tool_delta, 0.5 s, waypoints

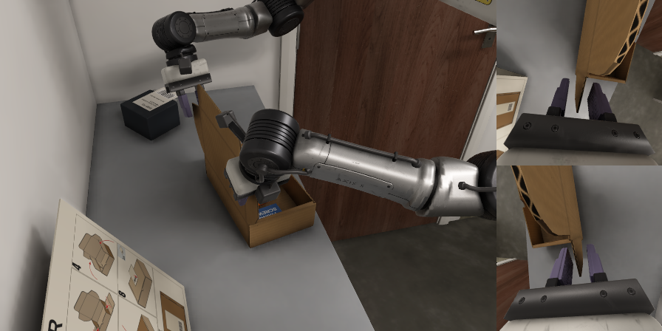R -126 507 841, 23 88 -42, -91 4 -41, 26. L -2 507 569, -16 89 44, 91 -4 41, 34. Base. Camera 686, -1 62 78, 100 1 0

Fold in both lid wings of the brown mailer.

R500500499500500500474 L499500500500500500466
